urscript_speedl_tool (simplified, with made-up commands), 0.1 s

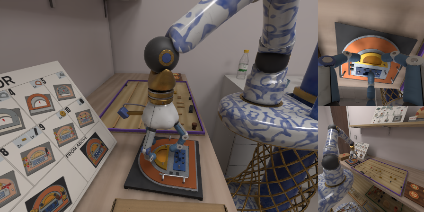R 3 301 359, -1 100 0, 48 1 88, 53, tips 0 -35 136, 30 17 135, -30 18 136. Base. Camera 348, 0 42 91, 100 -1 0

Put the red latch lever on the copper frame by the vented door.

speedl(in_tool([0.022, 0.033, -0.009, 0.00, 0.00, 0.04]), a=5)
rq_move(163)
set_thumb([0.000, 0.031, -0.015])
set_index([-0.026, -0.016, -0.015])
set_middle([0.030, -0.017, -0.022])
set_base([0.000, 0.000, 0.00])
